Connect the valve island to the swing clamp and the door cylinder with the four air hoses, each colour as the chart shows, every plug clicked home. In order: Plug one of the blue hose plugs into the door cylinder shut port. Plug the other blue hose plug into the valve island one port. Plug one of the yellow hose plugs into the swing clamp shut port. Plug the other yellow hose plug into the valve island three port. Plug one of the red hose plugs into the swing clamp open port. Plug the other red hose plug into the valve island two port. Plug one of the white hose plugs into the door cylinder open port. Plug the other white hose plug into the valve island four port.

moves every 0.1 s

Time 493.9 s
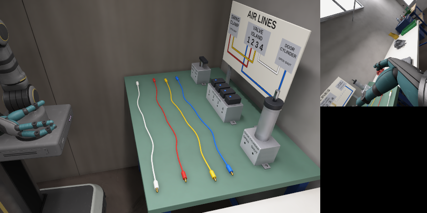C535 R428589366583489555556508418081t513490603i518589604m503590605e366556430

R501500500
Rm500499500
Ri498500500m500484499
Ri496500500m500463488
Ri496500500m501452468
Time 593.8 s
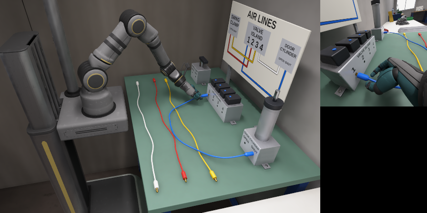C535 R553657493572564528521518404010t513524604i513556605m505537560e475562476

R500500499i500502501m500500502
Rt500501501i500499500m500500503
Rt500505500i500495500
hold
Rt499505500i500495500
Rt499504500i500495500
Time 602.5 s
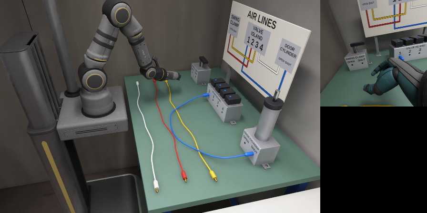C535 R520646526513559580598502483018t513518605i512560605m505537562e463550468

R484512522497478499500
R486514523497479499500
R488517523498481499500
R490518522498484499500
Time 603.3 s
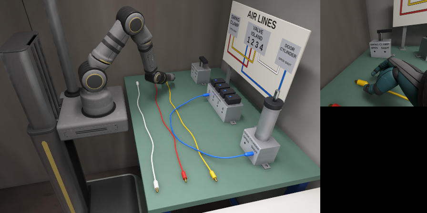C535 R512658540486563577598500518018t513518605i512560605m505537562e474559473

hold
hold
R500502504500499500500
R500506510
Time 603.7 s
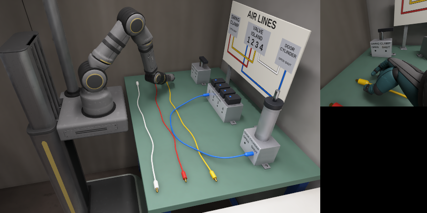C535 R511659541486563576598500519018t513518605i512560605m505537562e474559473

R499510514500498500500
R499512514500498500500
R499512510
R499510506
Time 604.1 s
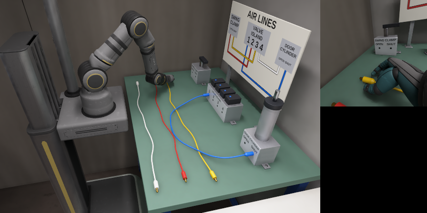C535 R511663546484563576598500521018t513518605i512560605m505537562e477563476

R500506502
hold
hold
Rt499504500i500496500
Rt499506500i500494500
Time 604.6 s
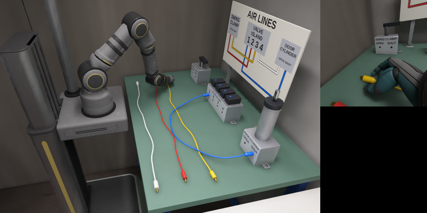C535 R511664546484563576598500521016t513519605i513559606m505537562e478564477

hold
Rt499506500i500494500
Rt499505500i500494500
Rt499505500i500494500
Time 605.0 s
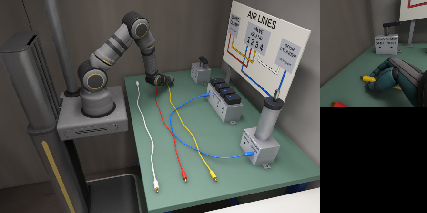C535 R511664546484563576598500521007t513525605i513553606m505537562e477564477

Rt499506500i501493500
hold
Rt500506498i501494498
Rt500510496i502490496m500500498
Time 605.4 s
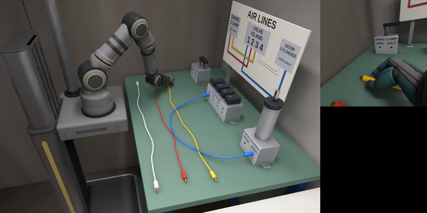C535 R511664546484563576598500521004t514527605i513550606m505537562e477564477

Rt500514495i502486494m500500497
Ri502487495
Rm500500497
Rm500500497
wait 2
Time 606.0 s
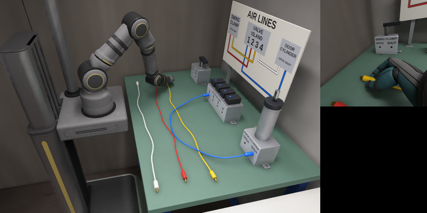C535 R511664546484563576598500521004t514527605i513549605m506537557e477564477

R501494499t501520493i503483493m500500497
R502488499501502501500t501521492i503481492
R504484498501506501500t501518494i503484494
R505485498501511502500t501512496i501489496m500500498
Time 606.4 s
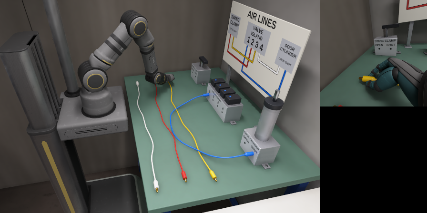C535 R511661546486562577598501518002t512528604i518549606m506537555e476562476

R507486498502516503500t503509497i497491496
R508488497502519504500t505509497m500501498
R510489496502521504500t505510497i500490497
R510491497502522505500i501491497
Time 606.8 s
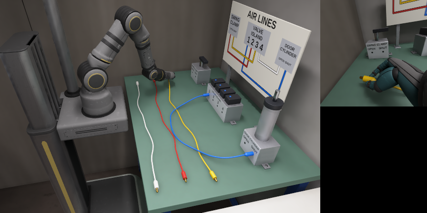C535 R515656545500560580600505497004t513527605i513550605m506538553e471559478

R510493497502522505500t502513497i502489497
R510494497502522505500t501515495i502487495e485496513
R511495497502522504500t501512496i502489496
R511496498502523504500t501513495i502486495
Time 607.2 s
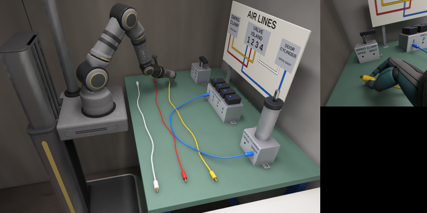C535 R519654544518559579595511470004t514528605i513550606m506538552e466557481

R511497498502523504500t501515495i503484494
R511497498502523505500t501517494i503483493
R510498498502522505500t502519493i504481492
R511498498502522505500t502517494i503483493
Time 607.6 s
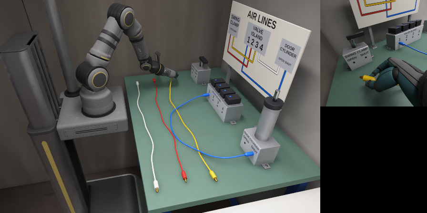C535 R523653544536558573582517446003t514528604i513550605m506538552e463558485

R511499498502522504500t502515495i503485495
R512499498502523504500t501509497i502491497
R512500498502523505500i500490497
R512499499502523505500
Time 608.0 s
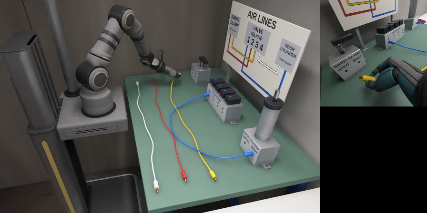C535 R528653543552559562563523426004t514528604i514550606m506538552e463560489

R513500499502522505500
R514501499502522505500
R515501499502522504500
R515502499502521504500
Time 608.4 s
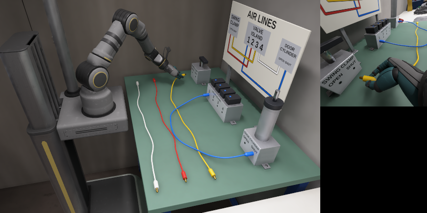C535 R533653542563561548540528413004t513528604i514550606m506538552e466565492

R515502499502518504500
R516503500502515503500
R516504500501509502500
R516504501
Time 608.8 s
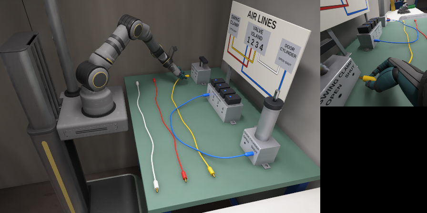C535 R538654542569563536521531407004t513528604i514550606m506538552e470571495

R512503500
hold
hold
Rt503509498
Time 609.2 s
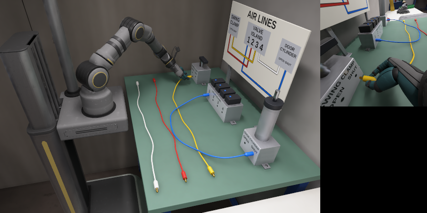C535 R541655543569563536520531407004t513528604i514550606m506538552e472573495

hold
hold
hold
hold
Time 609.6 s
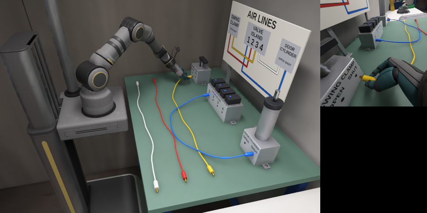C535 R541655543569563536520531407004t515527605i514550606m506538552e472573495

hold
hold
hold
hold
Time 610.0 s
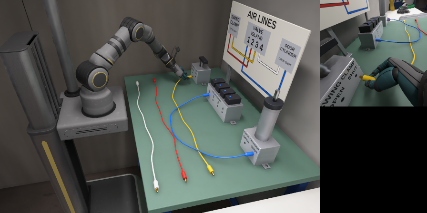C535 R541655543569563536520531407004t515527605i514550606m506538552e472573495

hold
hold
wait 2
R503500499t500511497i501488496
R505501500t500512496
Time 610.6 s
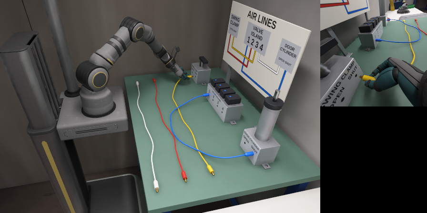C535 R542655543569563536520531407004t515527605i513550606m506538552e472573495

R507501500i502487495
R507501500
R507500500
R507500500
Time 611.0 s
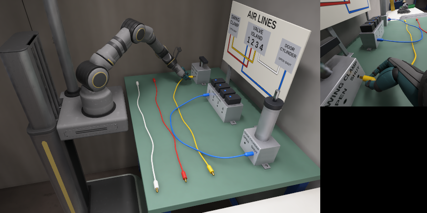C535 R544656543569563536520531407004t514527605i513550606m506538552e473575495

R506499500
R506499501
R506498501
R506499501
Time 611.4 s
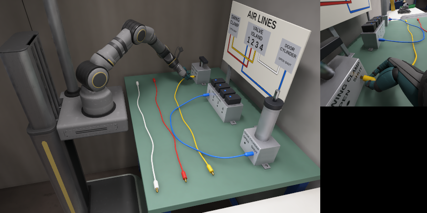C535 R546656543569563536520531407004t514527605i513550606m506538552e474576495

R506499501t502513496i502487495
R506499501t503516495i503484494
R505499501t503518494i503482493
Rt504520492i504479491
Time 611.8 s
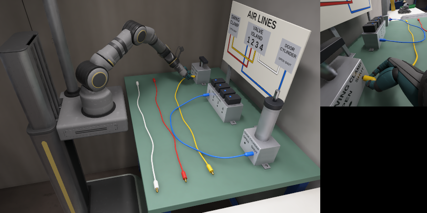C535 R547655544569563536520531407003t513528604i513550606m506538552e474577496

Rt504522491i505477489
Rt504524490i505475488
hold
R501500499
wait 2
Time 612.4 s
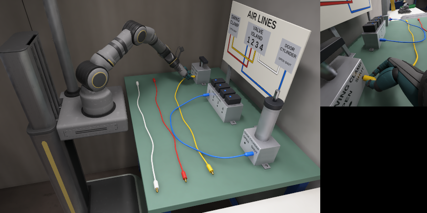C535 R547655544569563536520531407003t514529604i513550606m506538552e474577496

hold
R501500499
hold
hold
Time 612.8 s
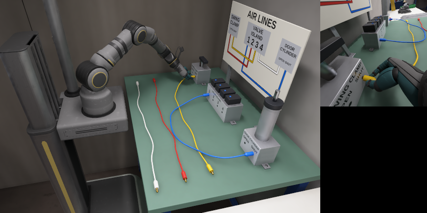C535 R547656544569563536520531407003t514529604i513550605m506538552e474577496

hold
Rt503523491i504476489
Rt502511497i502488496
Rt500499500i499500500
Ri499501500
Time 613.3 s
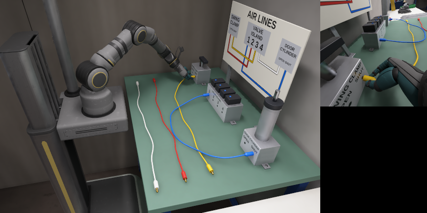C535 R547656544569563536520531407005t513527605i513551606m506538552e474577496

Rt500498500i499501500
Rt500498500i500502500
Rt501497500i500503500
Rt500494500i500506499m500500502
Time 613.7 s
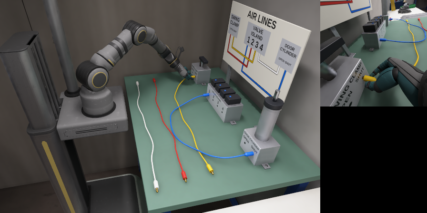C535 R547656544569563536520531407009t514525605i513554606m506538552e474577496

Rt500496500m500498504
R500499499t499497500m500499505
Ri500501500m500498507
R498499499501501498500m500500505
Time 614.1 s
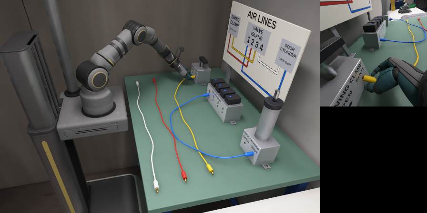C535 R547656544569563536520531407013t513521605i513558605m506536559e474577496

R496500499501502496500m500500505
R492501499502503493500m500500502
R489502498502504490500m500500502
R488503497503504489500
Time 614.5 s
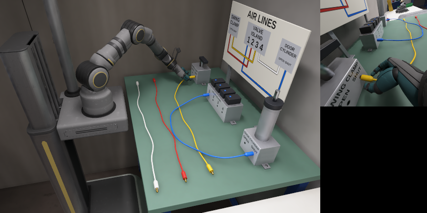C535 R544656544576555535520531407013t513521605i513558605m506536562e472577497

R488503497502503491500
R491502497501502494500
hold
hold
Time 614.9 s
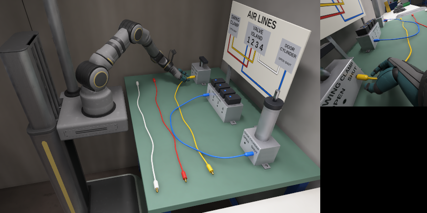C535 R542656543580549534520531407013t513521605i513558605m506536562e469577499

hold
R502498498t500503500i500497500
R503497498t500505499i500497499
R503497498t500512497i501490497m500500498
Rt500504500i500496500m499500500
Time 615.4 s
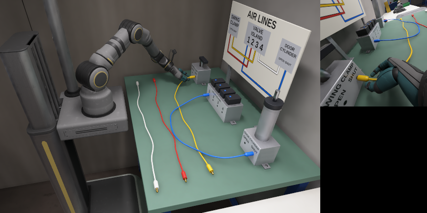C535 R542656543580549533520531407007t513526604i513554604m506536562e470577499

Rt500502500i500499501
R501499499t500500501i500501502
Rt500502501i500497501
Rt500503500i500495500
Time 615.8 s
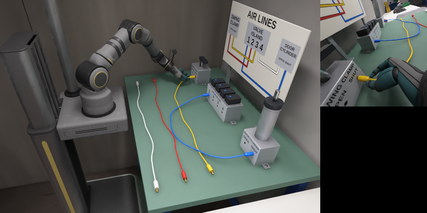C535 R543656543580549533520531407002t513529605i513551606m505536562e470577499

Rt500504500i500494500
Rt500505500i501494500
Ri500499500
Rt500505498i501493497
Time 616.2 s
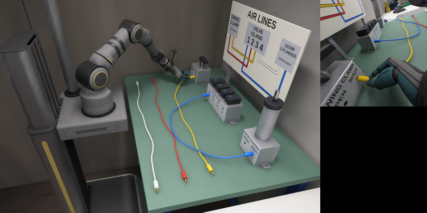C535 R542656543580549533520531407000t513532605i513548606m505536562e470576499

Rt501509497i502489496m501500498
hold
R501499500
Rm500500498
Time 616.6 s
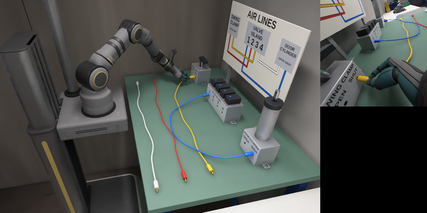C535 R542656543580549533520531407000t513532605i514547606m506536560e470576499

R501498501i501490497
R502498501
R503498501
R504498500
